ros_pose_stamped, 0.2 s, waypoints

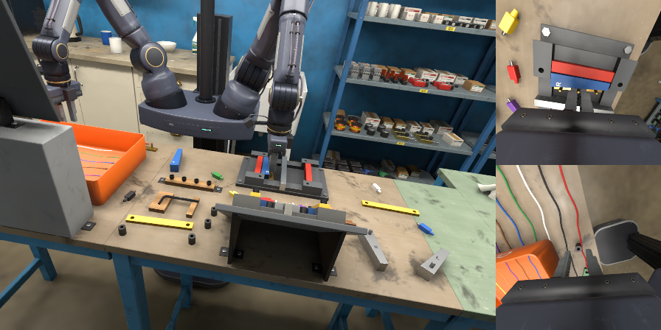R 327 -377 59, 0 0 -100, -98 21 0, 28. L 389 321 35, 0 0 -100, -99 -10 0, 5. Base. Camera 1128 301 487, -85 -6 -52, -13 99 10
right_pose: {position: {x: 0.3270, y: -0.3771, z: 0.0592}, orientation: {x: 0.628, y: -0.778, z: 0.000, w: 0.000}}
right_gripper: {position: 0.0283}
left_pose: {position: {x: 0.3892, y: 0.3213, z: 0.0348}, orientation: {x: -0.743, y: 0.670, z: 0.000, w: 0.001}}
left_gripper: {position: 0.0050}
base: {forward: 0.0000, left: 0.0000, turn_left: 0.000}

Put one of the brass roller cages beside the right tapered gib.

right_pose: {position: {x: 0.3274, y: -0.3734, z: 0.0465}, orientation: {x: 0.628, y: -0.778, z: 0.000, w: 0.000}}
left_pose: {position: {x: 0.3891, y: 0.3209, z: 0.0333}, orientation: {x: -0.743, y: 0.670, z: 0.000, w: 0.001}}
left_gripper: {position: 0.0200}
base: {forward: 0.0002, left: 0.0001, turn_left: 0.000}
